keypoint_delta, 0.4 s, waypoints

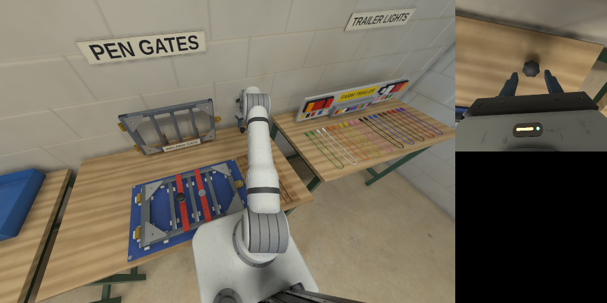R 109 713 822, 0 100 0, 83 0 55, 55. Base. Camera 776, 0 78 63, 100 0 0

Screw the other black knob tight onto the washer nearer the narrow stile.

R500542500 B500500500
